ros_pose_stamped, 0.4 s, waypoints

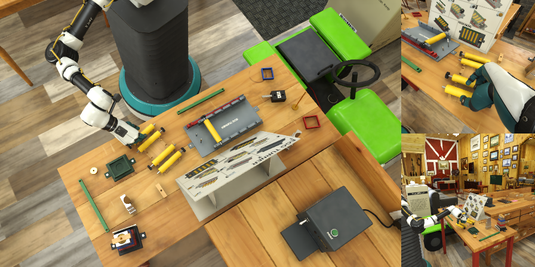R 499 -449 54, -2 47 -88, 100 4 0, 16, tips 15 25 124, 15 69 125, 7 43 74, -10 40 66, -22 40 59. Base. Camera 996 -631 1315, -24 26 -93, 68 73 3
pose: {position: {x: 0.4990, y: -0.4493, z: 0.0545}, orientation: {x: -0.673, y: -0.699, z: -0.168, w: 0.174}}
gripper: {position: 0.0156}
thumb: {thumb_x: 0.0147, thumb_y: 0.0255, thumb_z: 0.1238}
index: {index_x: 0.0152, index_y: 0.0689, index_z: 0.1254}
middle: {middle_x: 0.0065, middle_y: 0.0433, middle_z: 0.0741}
ring: {ring_x: -0.0100, ring_y: 0.0403, ring_z: 0.0658}
little: {little_x: -0.0218, little_y: 0.0395, little_z: 0.0592}
base: {forward: 0.0000, left: 0.0000, turn_left: 0.000}

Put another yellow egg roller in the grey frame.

pose: {position: {x: 0.4991, y: -0.4505, z: 0.0228}, orientation: {x: -0.670, y: -0.702, z: -0.166, w: 0.177}}
gripper: {position: 0.0155}
thumb: {thumb_x: 0.0148, thumb_y: 0.0253, thumb_z: 0.1238}
index: {index_x: 0.0151, index_y: 0.0680, index_z: 0.1253}
middle: {middle_x: 0.0065, middle_y: 0.0434, middle_z: 0.0743}
little: {little_x: -0.0216, little_y: 0.0395, little_z: 0.0593}
